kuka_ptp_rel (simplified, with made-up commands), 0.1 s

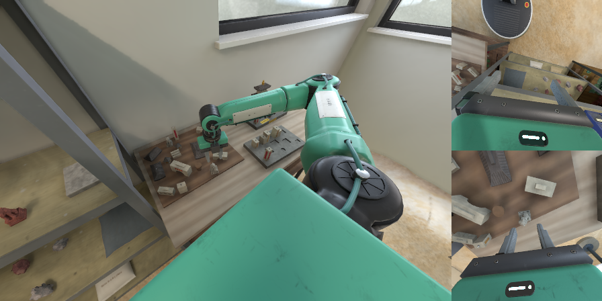R joints 86 64 -98 124 -98 82 83, 460 -289 966, -1 -1 -100, -38 -93 1, 44. L joints 128 70 -92 140 125 -102 73, 316 279 1222, 0 0 -100, 0 100 0, 110. Torso joints 689. Base. Head -41 48. Camera 114 -51 1478, 50 -44 -75, -66 -75 0

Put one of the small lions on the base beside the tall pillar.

R: PTP_REL {A1 -0.79, A2 -0.50, A3 -0.28, A4 -0.37, A5 -0.83, A6 -0.61, A7 0.29}
L: PTP_REL {A1 -0.02, A2 0.05, A3 -0.01, A4 0.00, A5 -0.03, A6 -0.01, A7 -0.05}
